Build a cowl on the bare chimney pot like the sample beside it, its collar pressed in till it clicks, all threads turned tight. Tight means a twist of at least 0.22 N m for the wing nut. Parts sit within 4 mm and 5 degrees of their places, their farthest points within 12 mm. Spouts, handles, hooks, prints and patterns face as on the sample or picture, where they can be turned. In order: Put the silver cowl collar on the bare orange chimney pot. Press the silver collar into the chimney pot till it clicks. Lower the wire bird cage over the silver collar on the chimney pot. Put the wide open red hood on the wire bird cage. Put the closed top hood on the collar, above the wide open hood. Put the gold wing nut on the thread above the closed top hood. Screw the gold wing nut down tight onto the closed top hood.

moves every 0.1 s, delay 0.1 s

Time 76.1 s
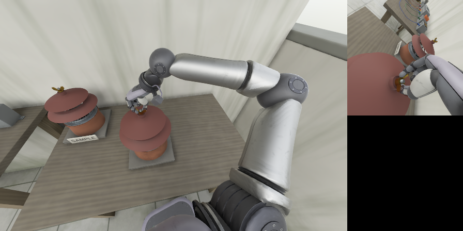C549 R467580324500600500401500515002t502529602i516551604m505537557r492534552e562545306

Rt512504501i498497500r500500498
Rt512503501i498498500m500500498r500500498
Rt511502501i498499500r500501498
Ri498499500m500500501r500501499
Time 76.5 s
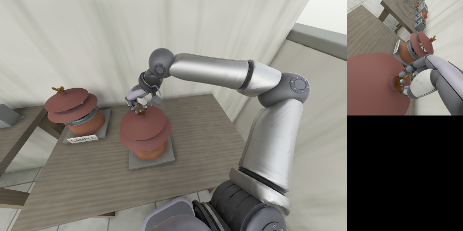C549 R467580324500600500401500516004t501527602i515552605m505537554r492534549e562545306

R500499500500498500500t511500501i499501500r500501501
R500498500501491500500t510491503i498509501m500500504r500500503
R500494500501488500500t510482503i498518501m500500505r500499505
R500487500500490500500t509479502i498520501m500500505r500499505e497504504
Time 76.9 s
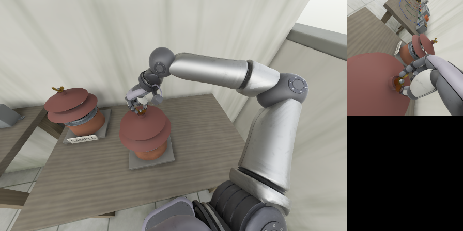C549 R467579324500600500400500507011t503523603i515556605m505537558r492534552e561546307

R500479497500495500500t511479501i497520500m500500504
R499472494500498500500t511486499i497515498r500500502
R499470483500499500500t504495499i498504499
R499472470500498500500t500501500i500499500m500500501
